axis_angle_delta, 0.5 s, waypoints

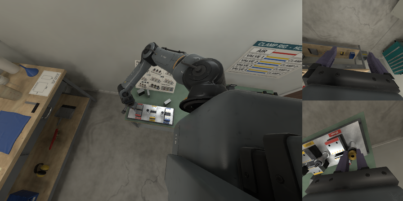R 377 -292 130, 0 0 -100, 99 -16 0, 25. L 337 423 304, 36 22 -91, -14 97 18, 94. Base. Head -80 69. Camera 170 -55 998, 6 -36 -93, -98 -17 0

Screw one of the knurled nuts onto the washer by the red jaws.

right position: 0.0 -0.1 -0.2; rotation: 0.00 0.00 -1.00 24.0; gripper: 0.0
left position: 0.0 0.0 0.0
base: 0.0 0.0 0.0
